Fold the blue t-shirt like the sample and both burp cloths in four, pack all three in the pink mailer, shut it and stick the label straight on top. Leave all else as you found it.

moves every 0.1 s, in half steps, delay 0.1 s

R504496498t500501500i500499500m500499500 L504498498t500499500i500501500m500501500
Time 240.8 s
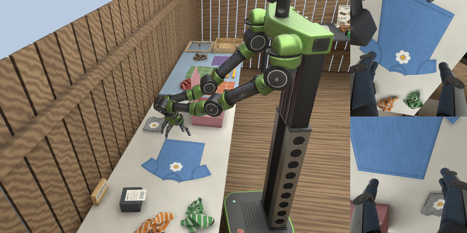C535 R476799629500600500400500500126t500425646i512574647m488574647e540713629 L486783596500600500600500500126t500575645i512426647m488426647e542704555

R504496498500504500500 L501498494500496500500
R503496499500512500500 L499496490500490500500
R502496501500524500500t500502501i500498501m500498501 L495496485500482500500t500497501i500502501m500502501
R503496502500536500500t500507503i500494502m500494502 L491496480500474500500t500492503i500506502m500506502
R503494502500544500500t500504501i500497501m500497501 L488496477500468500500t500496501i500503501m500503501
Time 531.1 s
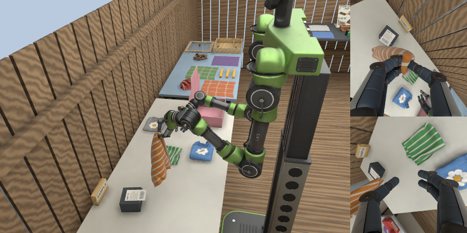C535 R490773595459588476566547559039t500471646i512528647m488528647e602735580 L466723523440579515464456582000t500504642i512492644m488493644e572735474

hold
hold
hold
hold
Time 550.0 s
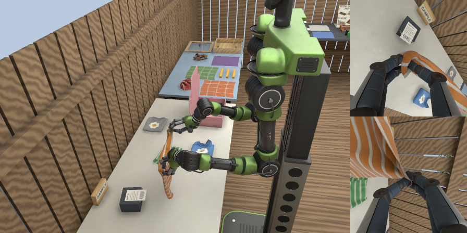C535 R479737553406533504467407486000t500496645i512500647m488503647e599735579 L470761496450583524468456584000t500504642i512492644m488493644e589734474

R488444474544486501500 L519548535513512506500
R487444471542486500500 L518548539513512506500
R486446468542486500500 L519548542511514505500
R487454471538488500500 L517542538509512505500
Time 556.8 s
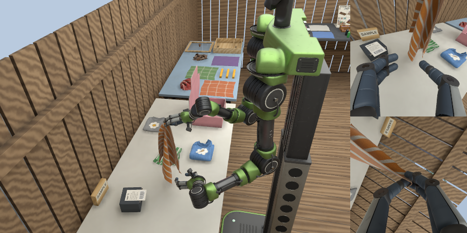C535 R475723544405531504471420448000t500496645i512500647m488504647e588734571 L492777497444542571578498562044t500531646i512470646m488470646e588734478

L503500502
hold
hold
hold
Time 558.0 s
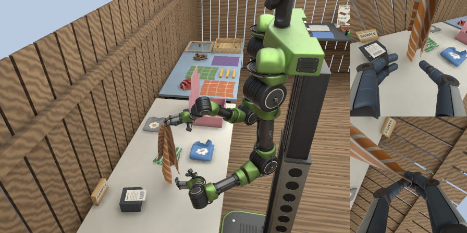C535 R475723545405531504471420448000t500496645i512500647m488504647e588734571 L492778497445542572579500561044t500531646i512470646m488470646e587734478

hold
hold
hold
hold
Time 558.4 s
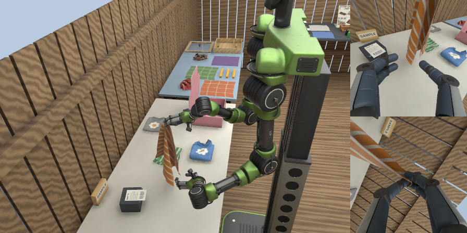C535 R475723545405531504471420448000t500496645i512500647m488504647e588734571 L492778497445542572579500561044t500531646i512470646m488470646e587734478

hold
hold
hold
hold
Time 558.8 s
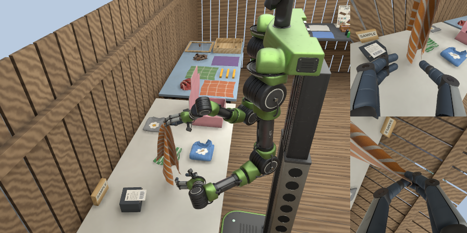C535 R475723545405531504471420448000t500496645i512500647m488504647e588734571 L492778497445542572579500561044t500531646i512470646m488470646e587734478

hold
hold
hold
hold
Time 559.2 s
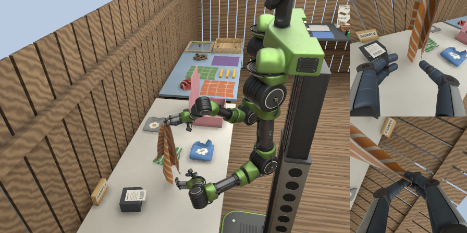C535 R475723545405531504471420448000t500496645i512500647m488504647e588734571 L492778497445542572579500561044t500531646i512470646m488470646e587734478

hold
hold
hold
hold
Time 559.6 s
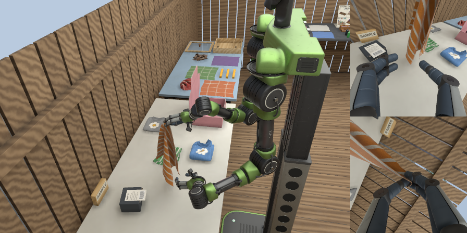C535 R475723545405531504471420448000t500496645i512500647m488504647e588734571 L492778497445542572579500561044t500531646i512470646m488470646e587734478

hold
hold
hold
hold
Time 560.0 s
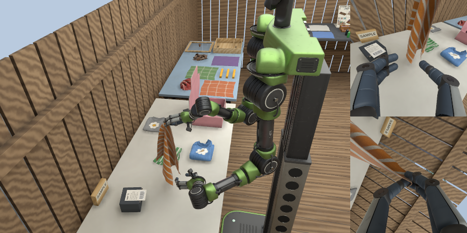C535 R475723545405531504471420448000t500496645i512500647m488504647e588734571 L492778497445542572579500561044t500531646i512470646m488470646e587734478

hold
hold
hold
hold
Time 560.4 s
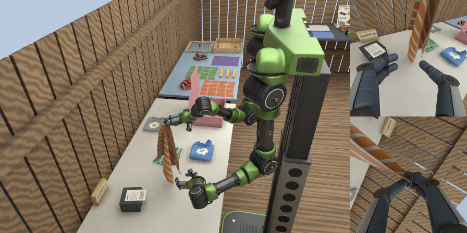C535 R475723545405531504471420448000t500496645i512500647m488504647e588734571 L492778497445542572579500561044t500531646i512470646m488470646e587734478

hold
hold
hold
hold
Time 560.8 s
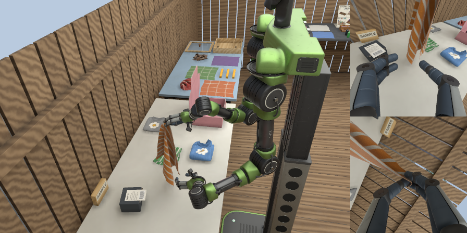C535 R475723545405531504471420448000t500496645i512500647m488504647e588734571 L492778497445542572579500561044t500531646i512470646m488470646e587734478

hold
hold
hold
hold
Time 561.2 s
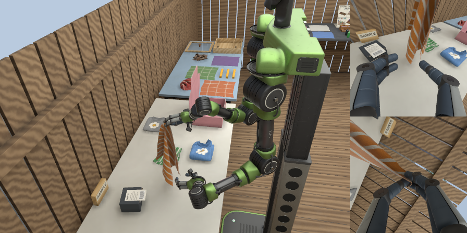C535 R475723545405531504471420448000t500496645i512500647m488504647e588734571 L492778497445542572579500561044t500531646i512470646m488470646e587734478

hold
hold
hold
hold
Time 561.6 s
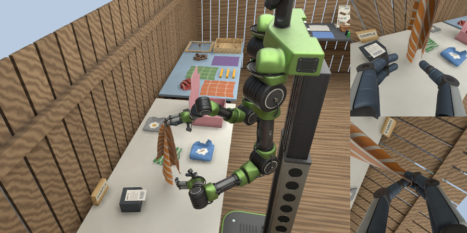C535 R475723545405531504471420448000t500496645i512500647m488504647e588734571 L492778497445542572579500561044t500531646i512470646m488470646e587734478

hold
hold
hold
hold
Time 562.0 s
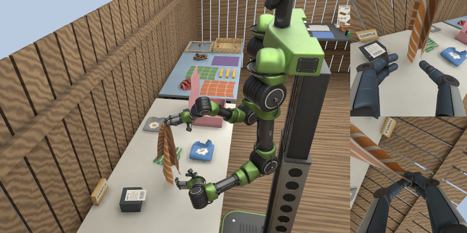C535 R475723545405531504471420448000t500496645i512500647m488504647e588734571 L492778497445542572579500561044t500531646i512470646m488470646e587734478

hold
hold
hold
hold
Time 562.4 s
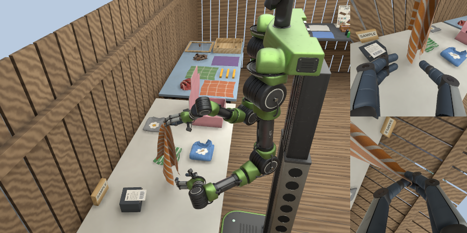C535 R475723545405531504471420448000t500496645i512500647m488504647e588734571 L492778497445542572579500561044t500531646i512470646m488470646e587734478

hold
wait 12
L503508507500502500500
L505516515502506501500t500498499
L506526525501508503500t500499499i500501500m500501500
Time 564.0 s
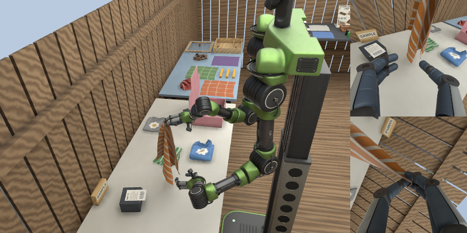C535 R475723545405531504471420448000t500496645i512500647m488504647e588734571 L493778497445542573580500560044t500531646i512470646m488470646e587734477

L507534535502512504500t500499500i500500501m500500501
L507538539503512502500t500497500i500502500m500502500
L507540542503514502500t500499500
L505538543503514502500t500496499i500504499m500504499
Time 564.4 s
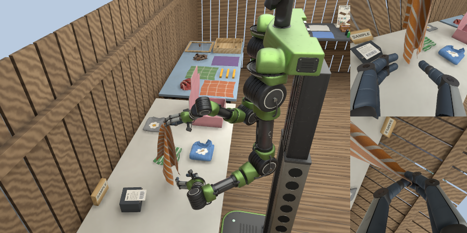C535 R475723545405531504471420448000t500496645i512500647m488504647e588734571 L493783502449540576583500556042t500530645i512470647m488470647e585735476

L502536543503514502500t500499500i500501500m500501500
L501534545505514503500t500501500i500501500m500501500
L501532545505514503500t500501500
L499530544505514503500
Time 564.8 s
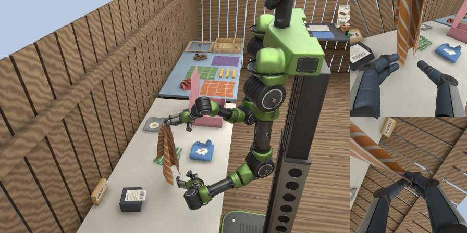C535 R475723545405531504471420448000t500496645i512500647m488504647e588734571 L493790510455537581587500548038t500528645i512473646m488473646e579735474

L499530544503514502500
L496528545503512502500
L496526545502510501500
L492522544
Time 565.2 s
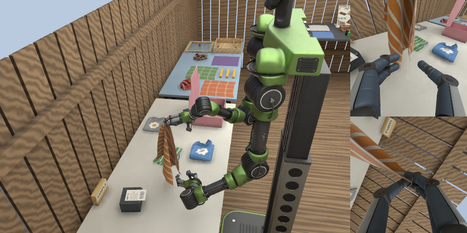C535 R475723544405531504471420448000t500496645i512500647m488504647e588734571 L493795518461534585591500542038t500528645i512473646m488473646e573735472

L488520547
L484518549
L482516550
L481512542
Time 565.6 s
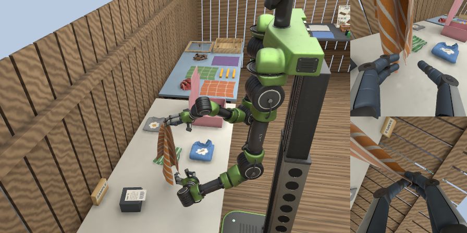C535 R475723545405531504471420448000t500496645i512500647m488504647e588734571 L491799524462534586592500540038t500528645i512473646m488473646e569735472

L486510534
L492504521
L498502511
hold
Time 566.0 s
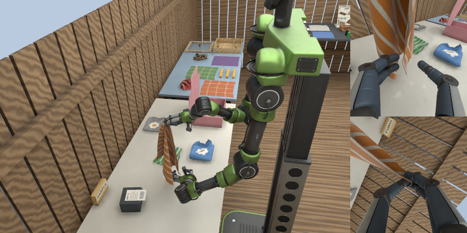C535 R475723545405531504471420448000t500496645i512500647m488504647e588734571 L487801531462534586592500540038t500528645i512473646m488473646e565735473

hold
hold
L497500501t500497500i500504500m500504500
L495500501t500496500
Li500504500m500505500
